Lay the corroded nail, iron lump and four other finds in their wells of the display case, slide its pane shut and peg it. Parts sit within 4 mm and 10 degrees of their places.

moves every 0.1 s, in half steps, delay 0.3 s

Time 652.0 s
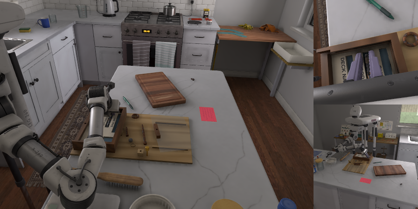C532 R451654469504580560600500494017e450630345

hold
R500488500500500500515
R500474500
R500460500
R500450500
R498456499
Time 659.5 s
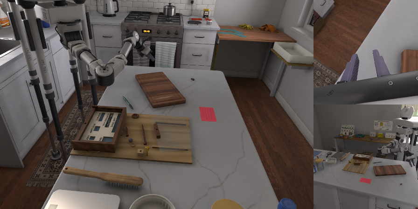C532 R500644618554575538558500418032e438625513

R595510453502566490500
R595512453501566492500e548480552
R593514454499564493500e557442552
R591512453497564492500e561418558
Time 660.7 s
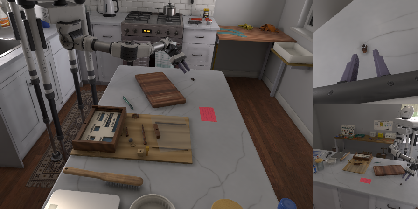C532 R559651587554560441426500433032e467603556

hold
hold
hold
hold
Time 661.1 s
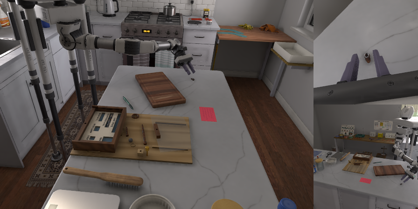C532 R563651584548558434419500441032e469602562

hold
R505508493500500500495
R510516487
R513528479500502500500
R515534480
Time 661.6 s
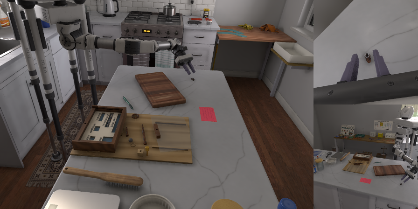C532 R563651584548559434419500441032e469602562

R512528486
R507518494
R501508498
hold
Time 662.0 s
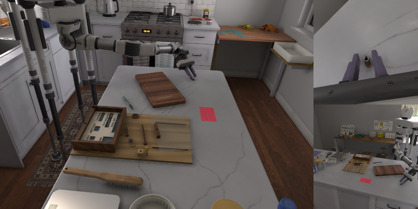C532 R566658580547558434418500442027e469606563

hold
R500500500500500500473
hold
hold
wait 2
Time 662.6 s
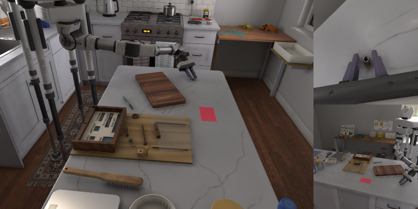C532 R566659580547558434418500442027e468607563

hold
hold
hold
hold
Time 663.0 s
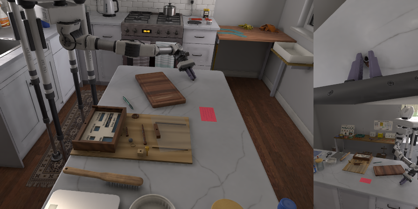C532 R566659580547558434418500442014e468606563

hold
R500502500
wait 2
R491498490500502500500
R481492477500504500500
R464482457500506500500
R446472441500508500500
R433464422500512500500e475462408
R424460412500514500500e466442404
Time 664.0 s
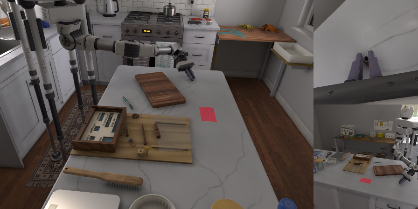C532 R564658577546558433418500443014e468606560

R417458407499514502500e459442405
R415458407499514502500e452438411
R416462405499514502500e447442418
R418464405499514502500e439450418
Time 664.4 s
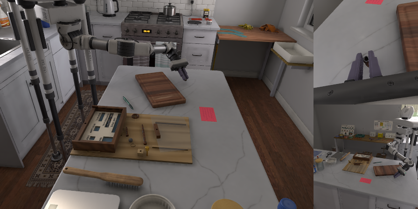C532 R549650560541558430413501450014e462598541

R416472405500516500500e438444431
R416478405500516500500e432442435
R414486404499514502500e427458435
R414494404499514502500e423474436
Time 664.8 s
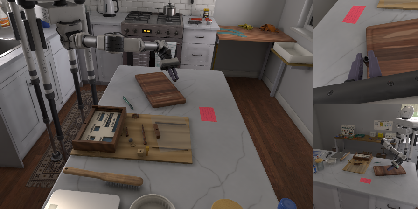C532 R531642541534558426409500458014e451586522

R414498404500516500500e417480438
R414500404500516500500e415482443
R414500404500514500500
R414500404500514500500
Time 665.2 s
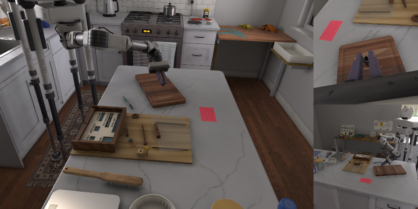C532 R512640520526558423405500468014e435577509

R413500406500514500500
R415500407500514500500e403500462
R415500407500514500500
R416500405499514502500
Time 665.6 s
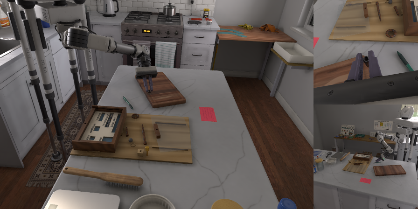C532 R494640499518558421402501478014e416574498

R416502405499514502500
R415506407500514500500
R415512407500514500500
R417516407500514500500e418494501
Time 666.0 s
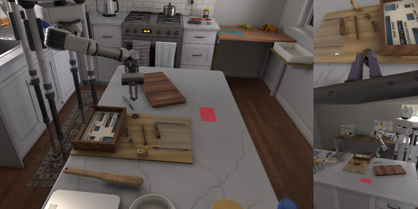C532 R475640479510558419401500488014e395573491

R417520407500514500500e425498504
R418522410500512500500e433504505
R426524417500512500500
R439520432500510500500
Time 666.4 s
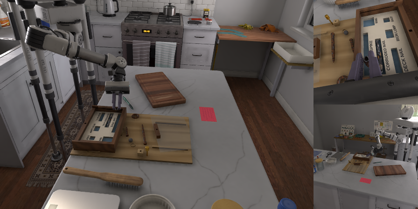C532 R457643459501558419400500499014e376572490

R457514452500506500500
R475508472500504500500
R488504488
R497502497
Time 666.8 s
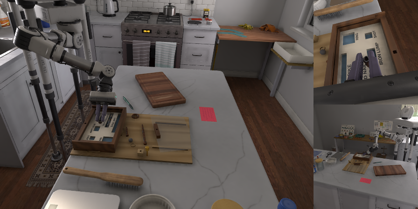C532 R442648443495559419400500507014e363574491

hold
R500500500
hold
hold
R500500496500506500500
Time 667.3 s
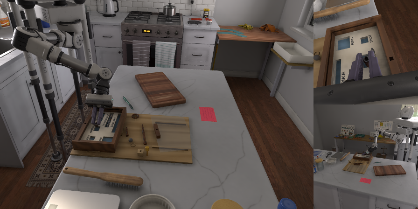C532 R439648440494559419400500508014e360574492

R501500492500514500500
R501504487499522502500
R501508487499522502500
R501514492500516500500
R500518496498508499500
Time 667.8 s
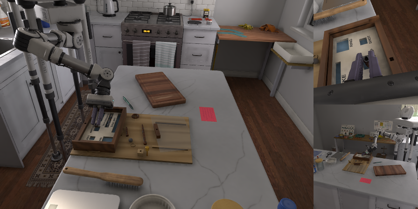C532 R439648439488559420401500515014e362575491

R498516499
R500510500500500500510
R500504500502500501506
hold
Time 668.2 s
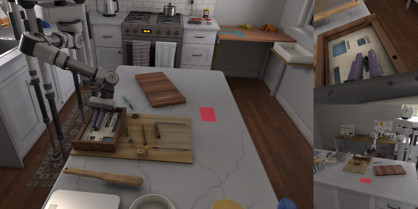C532 R439652437480558421403500525014e368579489

hold
hold
hold
hold
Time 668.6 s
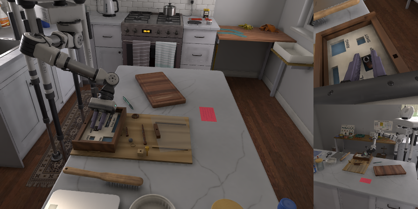C532 R439652437480558421403500525024e368580489

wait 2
R503492499
R507480499
R514464497e511476505
R523454497500502500513
R542448493
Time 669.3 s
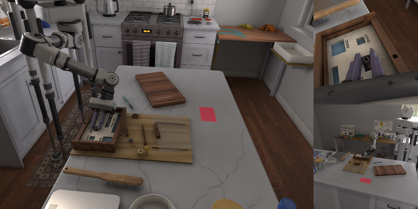C532 R439652437480558421403500525020e368579489

R559452488500504500500
R579468483498506499500
R595486481498506499500
R601508481499506502500
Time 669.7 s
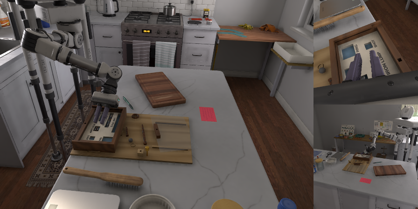C532 R445643436479558422403500525020e372575490

R596526481499506502500
R580540483498504499500
R562544487498504499500
R538538492
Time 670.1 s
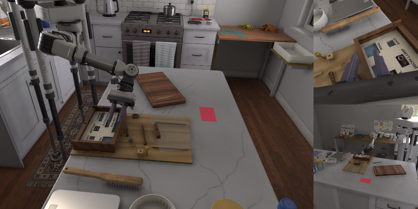C532 R463639432475558422405500530033e391579489

R521526496
R508514497
R504506500
hold
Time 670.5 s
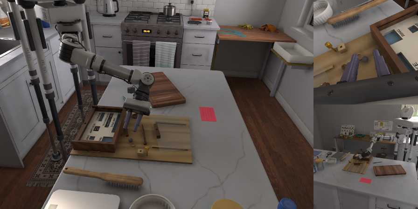C532 R477647430472557423406499533033e407588491

R500500500
hold
hold
hold
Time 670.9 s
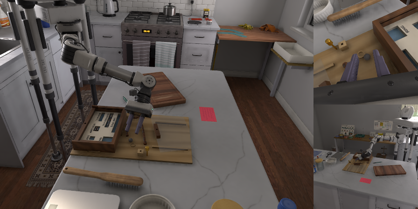C532 R478649429473557423406500533033e408589491

hold
R499508493500500500497
R497516486
R495526481
R493530480
R495526485
R499516493
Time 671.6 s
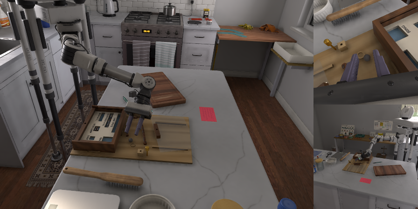C532 R478651428473557423406500533033e408590491

R501506498501500498500
hold
hold
R500500500500500500471
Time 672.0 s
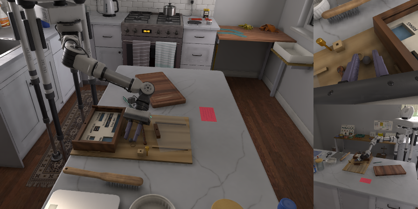C532 R477656425473557423406500533030e409593491

hold
hold
hold
hold
hold
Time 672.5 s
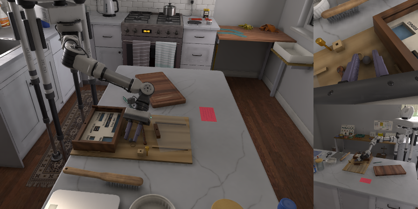C532 R477656425473558423406500533030e408593491

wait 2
R497490501
R493476501
R485454500
R474438500
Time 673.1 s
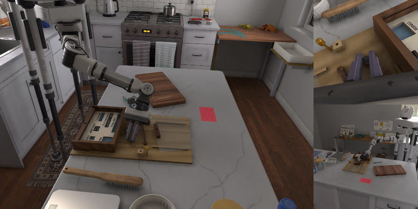C532 R477656425473558423406500533015e408593491

R452438500
R431448500
R406468498
R389490497
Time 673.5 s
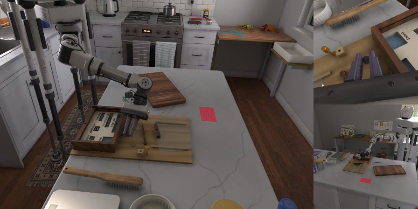C532 R474647425473558423406500533015e404588490

R388514499
R400532500e419490501
R430536501
R461530501
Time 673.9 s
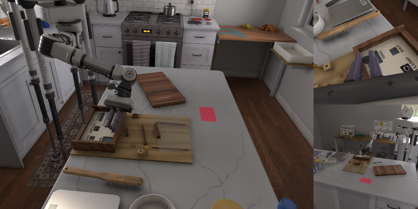C532 R455640425474558423406501533015e385579488

R483518499
R494508500
hold
hold
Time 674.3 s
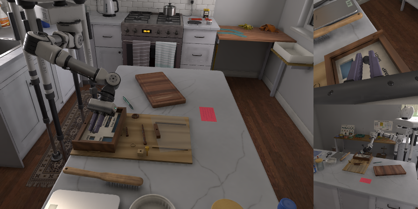C532 R439647425473558423406500533015e372579489

R500500500
hold
R498502499
R496512494499500502500
R494524489
R495524491
